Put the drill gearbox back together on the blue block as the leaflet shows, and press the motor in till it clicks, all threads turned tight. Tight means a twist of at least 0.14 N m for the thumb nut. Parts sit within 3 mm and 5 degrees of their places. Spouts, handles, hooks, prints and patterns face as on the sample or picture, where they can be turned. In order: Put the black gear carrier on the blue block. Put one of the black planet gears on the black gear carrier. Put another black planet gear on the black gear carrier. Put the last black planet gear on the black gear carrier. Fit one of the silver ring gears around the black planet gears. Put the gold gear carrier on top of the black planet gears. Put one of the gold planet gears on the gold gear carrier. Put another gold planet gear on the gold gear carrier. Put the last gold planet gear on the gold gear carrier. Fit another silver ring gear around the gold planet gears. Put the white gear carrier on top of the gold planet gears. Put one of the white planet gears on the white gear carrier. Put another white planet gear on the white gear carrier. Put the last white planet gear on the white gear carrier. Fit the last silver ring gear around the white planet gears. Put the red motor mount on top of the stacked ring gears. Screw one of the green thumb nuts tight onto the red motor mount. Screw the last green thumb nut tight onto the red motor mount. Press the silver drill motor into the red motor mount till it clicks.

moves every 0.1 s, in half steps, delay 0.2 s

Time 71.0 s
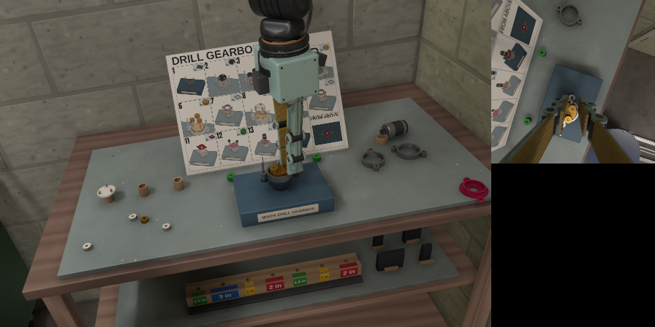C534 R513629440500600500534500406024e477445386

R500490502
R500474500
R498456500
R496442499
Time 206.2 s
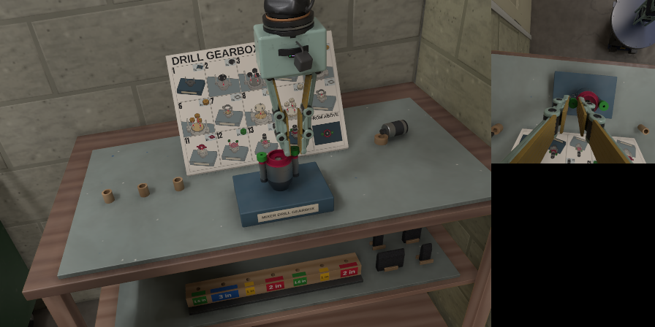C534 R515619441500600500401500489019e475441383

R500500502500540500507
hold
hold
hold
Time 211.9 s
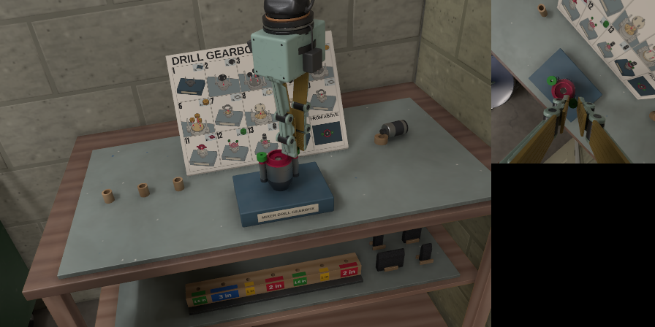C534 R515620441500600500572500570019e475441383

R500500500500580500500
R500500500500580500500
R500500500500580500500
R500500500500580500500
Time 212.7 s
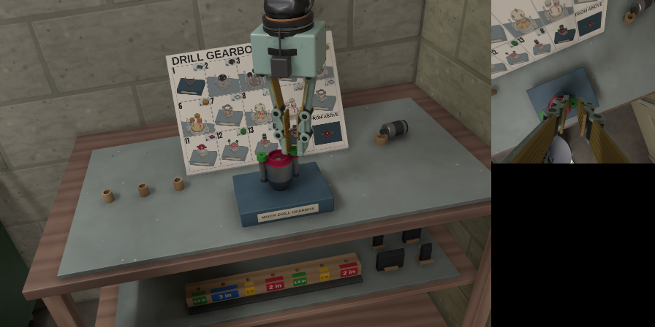C534 R515620441500600500593500463019e475441383

R500500500500580500500
R500500500500580500500
R500500500500580500500
R500500500500582500500
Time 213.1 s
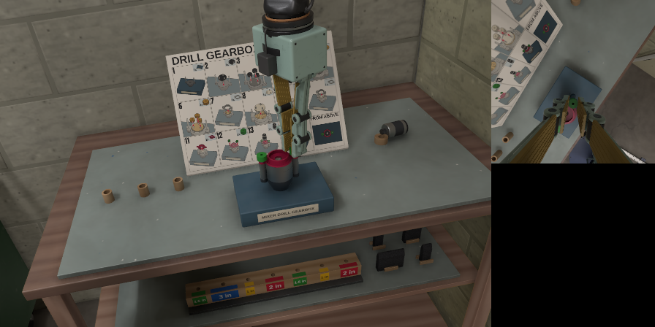C534 R515620441500600500549500413019e475441383

R500500500500580500500
R500500500502580500500
R500500500502580500500
R500500500500580500500
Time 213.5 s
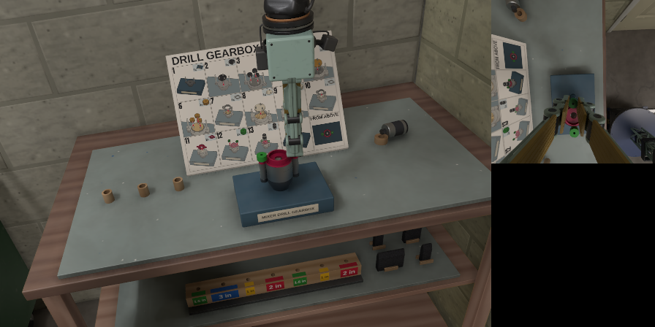C534 R515620441500600500491500400019e475441383

R500500500500582500500
R500500500500582500500
R500500500500580500500
R500500500500580500500
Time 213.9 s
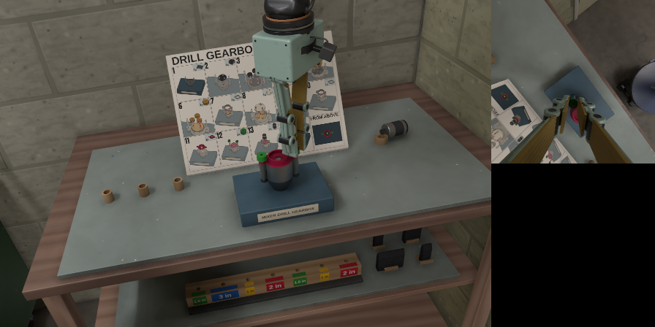C534 R515620441500600500435500424019e475441383

R500500500500580500500
R500500500500580500500
R500500500500580500500
R500500500500580500500
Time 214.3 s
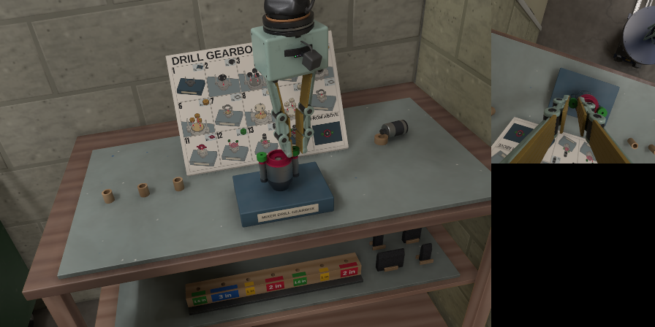C534 R515620441500600500406500467019e475441383

R500500500500570500510
R500500500500540500507
hold
R500498500500502500500
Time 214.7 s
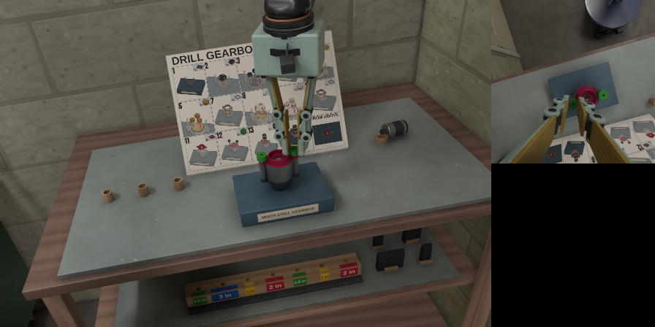C534 R515620441500600500405500531019e475441383

R500498500500500500500
R500500500
hold
hold
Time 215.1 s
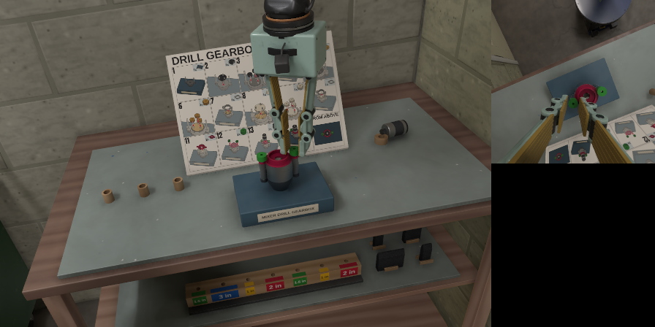C534 R515620441500600500407500537026e475441383

hold
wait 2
R500500500500466500500
R500500500500432500500
R500500500500420500500
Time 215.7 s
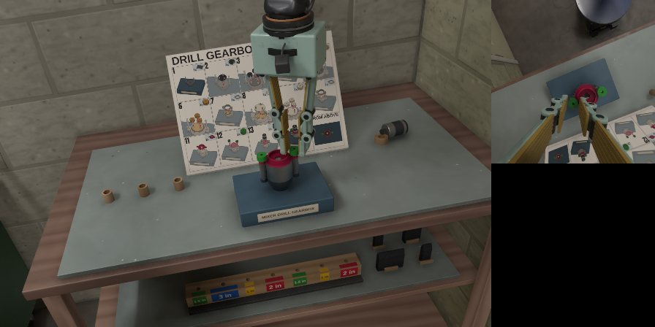C534 R515620441500600500406500534026e475441383

R500500500500420500500
R500500500500420500500
R500500500500418500500
R500500500500420500500
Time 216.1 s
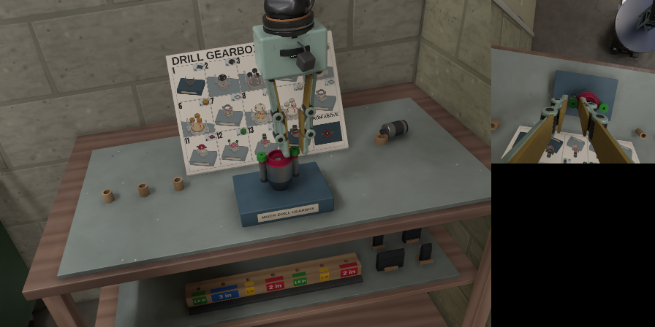C534 R515620441500600500403500475026e475441383

R500500500500420500500
R500500500500420500500
R500500500500418500500
R500500500500420500500
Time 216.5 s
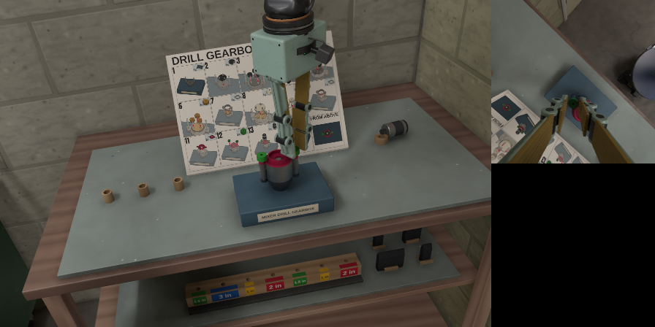C534 R515620441500600500435500424026e475441383

R500500500500420500500
R500500500500420500500
R500500500500420500500
R500500500500420500500
